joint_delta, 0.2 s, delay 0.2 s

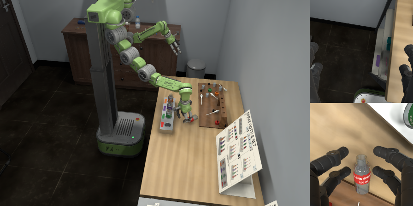R joints 31 44 9 46 45 -120 -118, 590 -489 63, 5 5 -100, -62 78 0, 37, tips 18 -27 147, 18 26 146, -18 26 147, -18 -26 147. L joints 0 -51 85 88 28 -105 131, 498 217 205, 58 9 -81, 15 -99 0, 126, tips 18 74 147, 18 -74 147, -18 -74 147, -18 74 147. Torso joints 765. Base. Camera 524 -1756 1254, -8 76 -65, 99 12 2

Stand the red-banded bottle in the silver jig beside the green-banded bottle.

R501514463476463567454500t500500500i500500500m500499500r500501500 Lt500500500i500500500m500500500r500500500 B500500500
